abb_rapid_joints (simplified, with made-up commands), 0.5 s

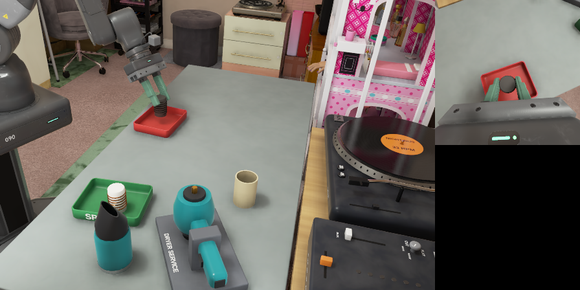R joints -46 38 126 -109 26 -30, 417 242 882, 56 0 -83, 1 -100 1, 33. Torso joints 456. Camera 1101 -506 1356, -46 72 -52, 82 57 5
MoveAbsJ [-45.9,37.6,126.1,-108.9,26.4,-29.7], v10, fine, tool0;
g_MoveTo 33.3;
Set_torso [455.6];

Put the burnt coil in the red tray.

MoveAbsJ [-43.3,42.2,125.9,-121.1,27.4,-19.0], v100, fine, tool0;
g_MoveTo 27.4;
